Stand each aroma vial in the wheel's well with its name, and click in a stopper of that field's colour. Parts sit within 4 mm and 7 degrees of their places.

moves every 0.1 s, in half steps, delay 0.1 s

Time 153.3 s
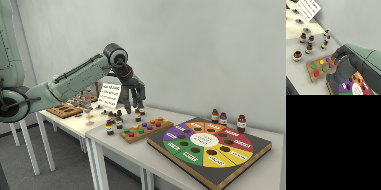C514 R483556423500600499540501592058t520517649i531595650m508595650r487548580e401526363

R441524579503502499500
R441522579503502499500
R443522580503502499500
R443524580502504501500
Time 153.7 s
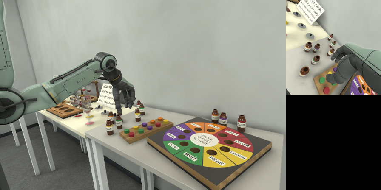C514 R470561440501600499541501591058t520517649i531595650m508595650r487548580e398526359

R446526575
R453530568
R467530546504502500500
R486526520
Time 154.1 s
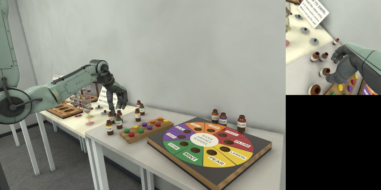C514 R459567456500600499543501590058t520517649i531595650m508595650r487548580e400526358

R500518504502500501500
R502512501
hold
hold
